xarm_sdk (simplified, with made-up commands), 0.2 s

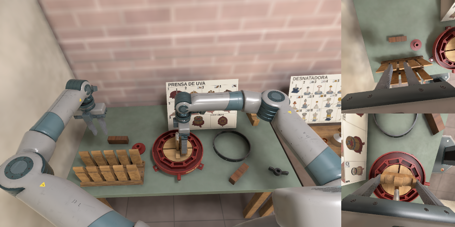R 590 118 146, 0 0 -100, -99 13 0, 115. L 645 507 237, 0 -1 -100, -13 -99 0, 39. Base. Camera 30 228 925, 70 -7 -71, -15 -99 -5
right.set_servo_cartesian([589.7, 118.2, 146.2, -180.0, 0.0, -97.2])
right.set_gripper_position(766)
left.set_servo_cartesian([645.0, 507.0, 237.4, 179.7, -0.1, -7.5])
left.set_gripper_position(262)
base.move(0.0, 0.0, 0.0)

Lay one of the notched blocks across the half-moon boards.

right.set_servo_cartesian([590.1, 120.0, 142.4, -180.0, 0.0, -97.7])
right.set_gripper_position(698)
left.set_servo_cartesian([644.9, 507.0, 237.4, 179.8, -0.1, -7.5])
base.move(0.1, 0.1, 0.0)
